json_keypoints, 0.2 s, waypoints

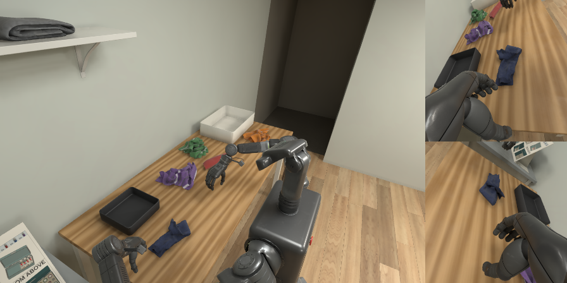R 427 -329 129, 0 0 -100, 36 93 0, 55, tips 15 12 124, 21 82 126, 4 82 125, -13 83 122, -28 85 109. L 458 242 146, -16 -8 -98, -43 90 0, 74, tips 15 -2 124, 21 -92 125, 4 -92 125, -13 -92 122, -27 -90 109. Base. Camera -58 650 1052, 41 -76 -50, -86 -50 5
{"right": {"points": [427.0, -329.4, 249.4, 413.8, -364.2, 129.3, 440.8, -294.0, 129.5], "thumb": [15.1, 11.9, 124.2], "index": [20.9, 81.8, 125.5], "middle": [4.4, 82.4, 125.1], "ring": [-12.7, 83.2, 121.9], "little": [-27.5, 84.7, 109.2]}, "left": {"points": [477.9, 250.8, 264.4, 438.1, 284.4, 146.4, 478.6, 199.0, 146.3], "thumb": [14.9, -2.1, 124.5], "index": [21.3, -91.5, 125.3], "middle": [3.7, -91.7, 125.0], "ring": [-12.8, -92.0, 121.6], "little": [-27.0, -89.9, 108.9]}, "base": [0.0, 0.0, 0.000]}

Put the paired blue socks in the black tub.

{"right": {"points": [431.0, -291.4, 245.3, 417.5, -321.5, 124.8, 445.9, -257.9, 125.9], "thumb": [15.1, 17.9, 124.2], "index": [20.9, 78.8, 125.5], "middle": [4.4, 81.8, 125.1], "ring": [-12.7, 81.6, 121.9], "little": [-27.5, 84.8, 109.2]}, "left": {"points": [478.0, 251.1, 264.3, 438.1, 284.8, 146.3, 478.7, 199.0, 146.2], "thumb": [14.9, -1.8, 124.5], "index": [21.3, -91.8, 125.3], "middle": [3.7, -91.9, 125.0], "ring": [-12.8, -92.2, 121.6], "little": [-27.7, -93.4, 107.2]}, "base": [-0.1, 0.0, 0.000]}
